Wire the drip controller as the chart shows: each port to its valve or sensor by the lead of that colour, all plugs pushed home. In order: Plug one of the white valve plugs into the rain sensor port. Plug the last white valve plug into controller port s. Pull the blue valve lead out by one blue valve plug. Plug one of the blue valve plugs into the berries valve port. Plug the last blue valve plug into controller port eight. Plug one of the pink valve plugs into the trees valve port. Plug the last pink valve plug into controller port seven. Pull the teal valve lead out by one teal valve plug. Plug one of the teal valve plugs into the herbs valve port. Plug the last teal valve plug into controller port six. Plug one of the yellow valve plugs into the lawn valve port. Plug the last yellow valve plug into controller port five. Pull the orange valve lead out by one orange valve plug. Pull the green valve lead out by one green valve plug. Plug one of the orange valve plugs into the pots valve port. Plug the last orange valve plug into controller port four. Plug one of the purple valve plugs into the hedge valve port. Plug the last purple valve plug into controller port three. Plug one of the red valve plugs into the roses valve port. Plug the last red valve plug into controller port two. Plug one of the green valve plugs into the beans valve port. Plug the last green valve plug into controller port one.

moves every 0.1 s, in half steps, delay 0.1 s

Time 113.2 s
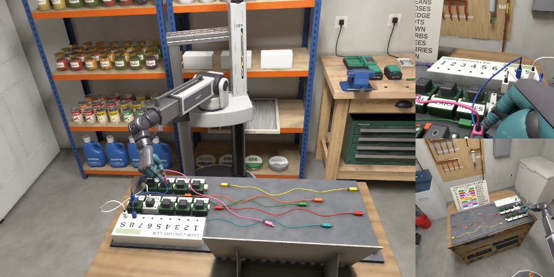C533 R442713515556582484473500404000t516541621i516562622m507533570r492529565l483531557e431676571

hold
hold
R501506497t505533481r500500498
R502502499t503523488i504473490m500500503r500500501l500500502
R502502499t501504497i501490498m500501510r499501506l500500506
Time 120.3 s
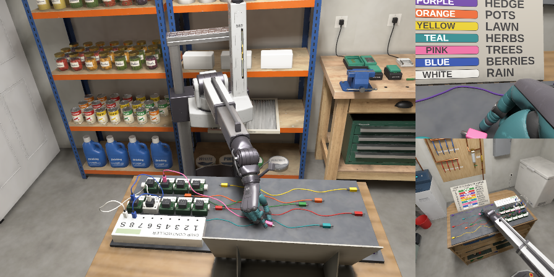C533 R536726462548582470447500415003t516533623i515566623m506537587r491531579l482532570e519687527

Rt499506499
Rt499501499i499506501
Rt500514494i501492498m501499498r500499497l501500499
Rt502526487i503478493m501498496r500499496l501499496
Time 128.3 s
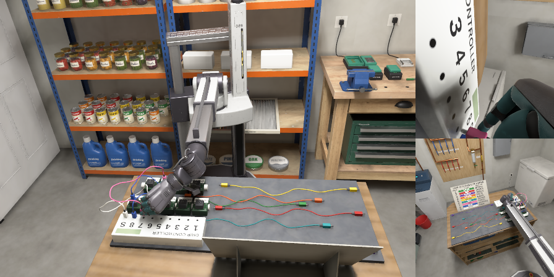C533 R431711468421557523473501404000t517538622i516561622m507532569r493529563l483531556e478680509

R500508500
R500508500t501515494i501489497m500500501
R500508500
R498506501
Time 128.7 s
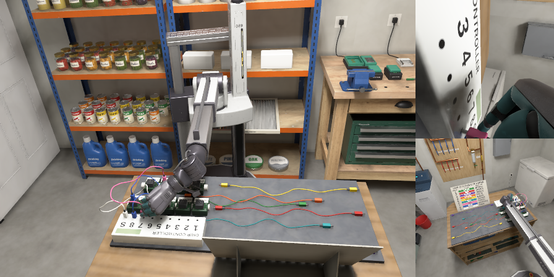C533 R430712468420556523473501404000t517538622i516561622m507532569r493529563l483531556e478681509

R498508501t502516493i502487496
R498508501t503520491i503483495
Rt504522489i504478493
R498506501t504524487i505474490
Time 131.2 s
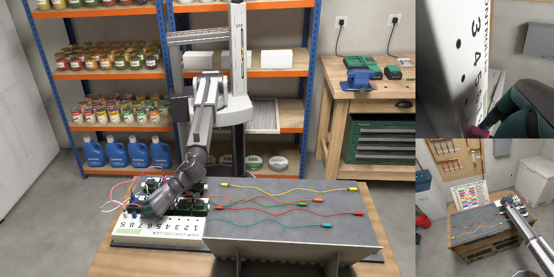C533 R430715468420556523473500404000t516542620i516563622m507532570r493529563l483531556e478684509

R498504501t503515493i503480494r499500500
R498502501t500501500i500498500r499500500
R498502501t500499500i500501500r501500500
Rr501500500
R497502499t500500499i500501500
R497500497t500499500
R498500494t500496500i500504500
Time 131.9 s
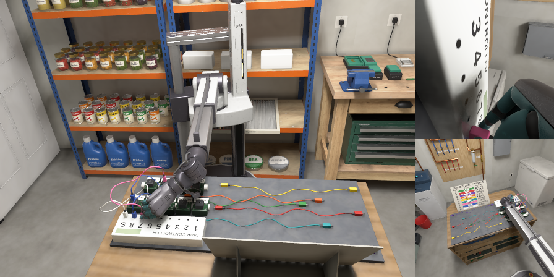C533 R430715468420556523473501404000t516539621i515565623m507532570r493529564l483531556e478684509

R498500494t500490500i500505500m500501507r499500504l500500506
Rt500489501i500503500r499501509l500500505
Rm500503512l499501509
Rt500497501i500499500l500500504
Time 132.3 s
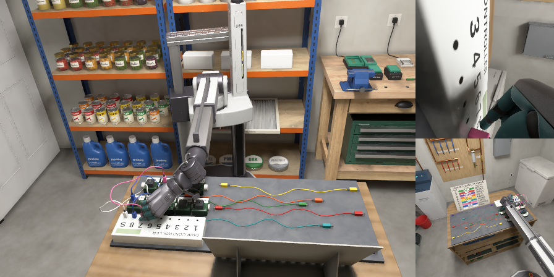C533 R430715468420556523473501404005t515531621i515569623m507533575r492529568l483531560e477684508

Ri500498500r499502506l499501507
Rm500501503r499501503l500500505
Rm500501503r499501503
Rm500501503r500501502l500501502
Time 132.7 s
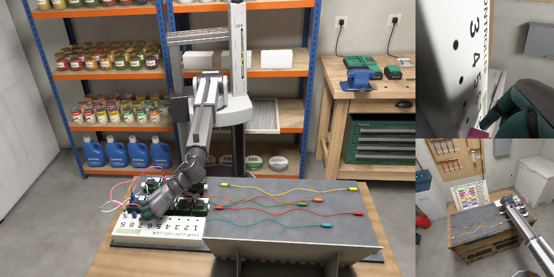C533 R430715468420556523473501404008t515528622i516567623m507535583r491531576l482531568e477684508

R502500499l500501502
hold
hold
hold
R506480498
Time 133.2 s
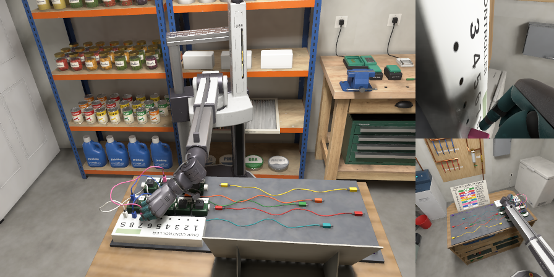C533 R430715468420556523473501404009t516528622i516567623m507536586r491532578l482532570e478684508

R513456495
R525426493
R531410491
R526422491
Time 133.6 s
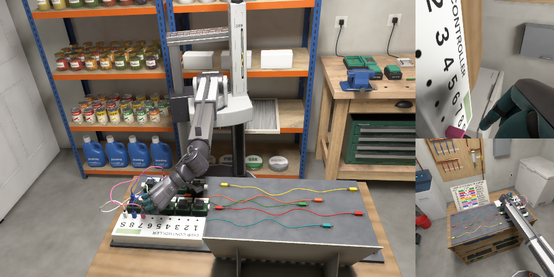C533 R434704466420556523473501404009t516528622i516567623m507536586r491532578l482532570e480676508

R515448495
R508474497
R502492499
hold
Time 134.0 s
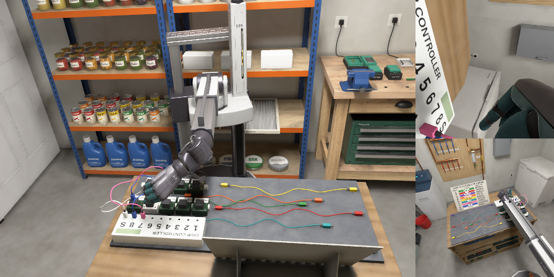C533 R437695466421556523473501404009t516528622i516567623m507536586r491532578l482532570e483666506

hold
B501503500
B504511500
B509523500
B514536500
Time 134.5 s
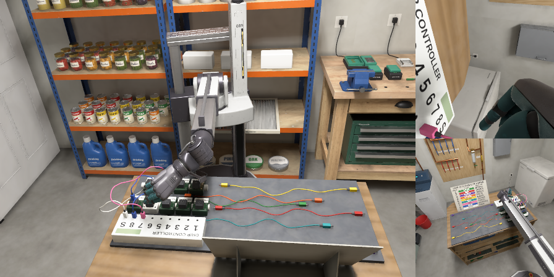C533 R438694465421556523473501404009t516528622i516567623m507536586r491532578l482532570e485666506

B517546500
B520553500
B522558499
B523560499
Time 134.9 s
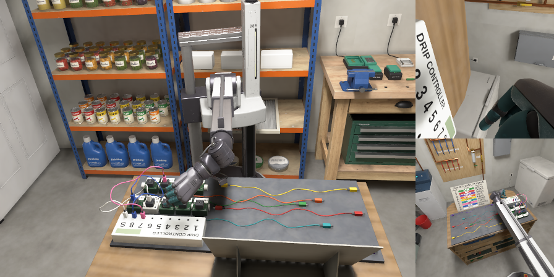C533 R455694461420556523473501404009t516528622i516567623m507536586r491532578l482532570e504666501

B522559500
B521555500
B518548500
B515538500
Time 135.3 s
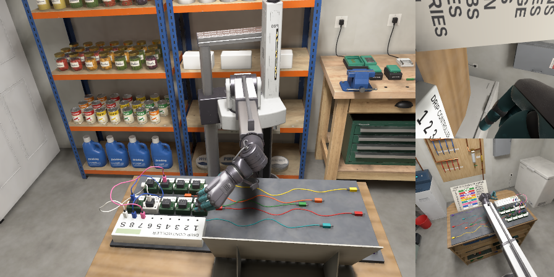C533 R483694453420556523473501404009t516528622i516567623m507536586r491532578l482532570e529666493

B510526500
B505513500
hold
R496498501
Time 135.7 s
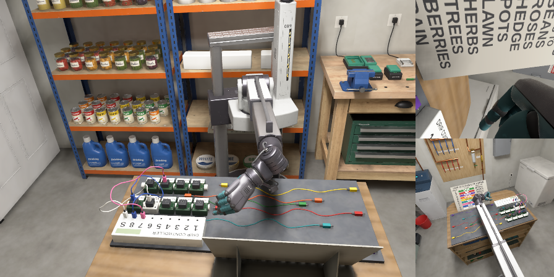C533 R495695449420556523473501404009t516528622i516567623m507536586r491532578l482532570e541666490

hold
hold
hold
hold
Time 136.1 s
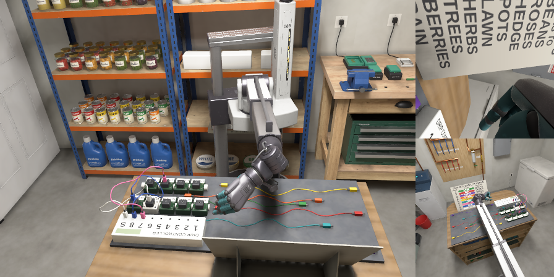C533 R495694449420556523473501404009t516528622i516567623m507536586r491532578l482532570e541666490

R507490502498500490500
R520480503495500481500
R545478507492498473500
R570484511492498467500
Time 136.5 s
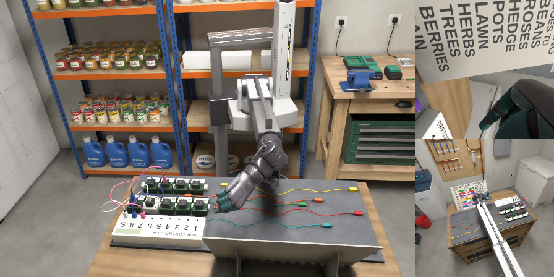C533 R497693449424561522473501404009t516528622i516567623m507536586r491532578l482532570e541662490

R584488514491498463500
R584490514490498461500
R584492514490498461500
R584494514492500460500
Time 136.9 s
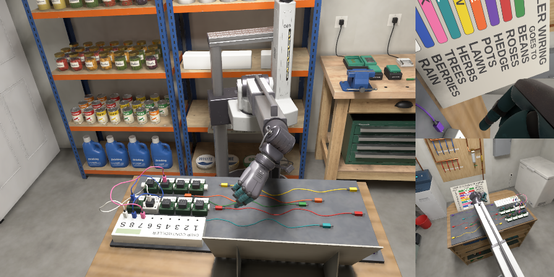C533 R513691452442580517475502403009t516528622i516567623m507536586r491532578l482532570e547653496

R584498514492500460500
R583498513490498461500
R583502513490498461500
R583508513492498460500
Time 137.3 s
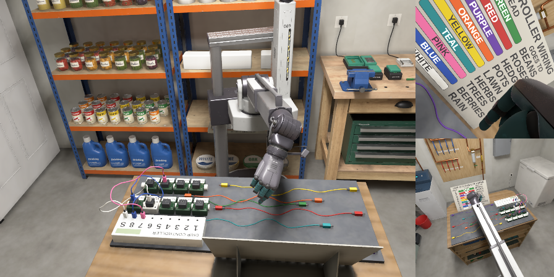C533 R532690455466593510476502403009t516528622i516567623m507536586r491532578l482532570e552647502

R581514513492498460500
R579518512490500461500
R577526508490500461500
R577536506490498461500
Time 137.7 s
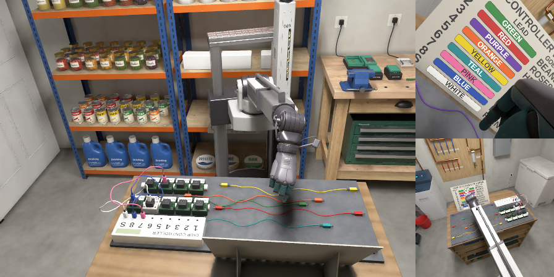C533 R551693458492600504478502402009t516528622i516567623m507536586r491532578l482532570e556648508

R572548504491498458500
R565556502491498458500
R554566497490498461500
R545574496490498461500
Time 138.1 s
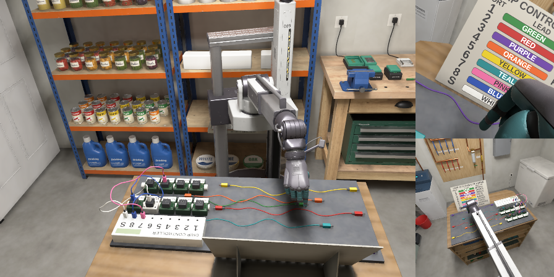C533 R565700459517599499480502402009t516528622i516567623m507536586r491532578l482532570e557658512

R535578496490500461500
R526572495490500461500
R518556496492500467500
R509538497493500475500
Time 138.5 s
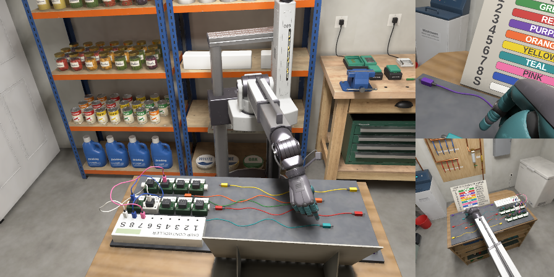C533 R577717458546589492481501402009t516528622i516567623m507536586r491532578l482532570e555675515

R501520497495500485500
hold
hold
R500500500
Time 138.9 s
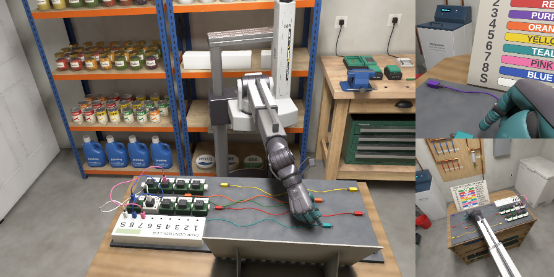C533 R578722458556582489482500402009t516528622i516567623m507536586r491532578l482532570e552683516

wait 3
R501502497
hold
R500500500
hold
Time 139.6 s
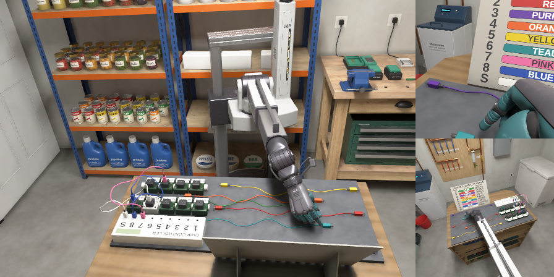C533 R579722457556582489482500402009t516528622i516567623m507536586r491532578l482532570e552683516

hold
R503502497502498499500
R509506495
R514510493
